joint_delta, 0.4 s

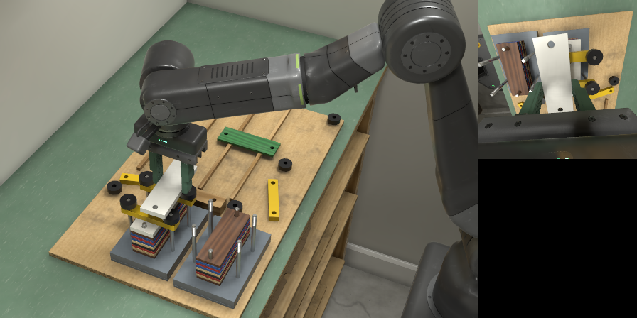R joints -22 35 67 0 78 -68, 595 148 176, 1 0 -100, 100 1 1, 44. Torso joints 412. Base. Camera 153 911 1008, 29 -69 -66, -91 -41 3

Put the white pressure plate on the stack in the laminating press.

R460399688497418546489 B500500500
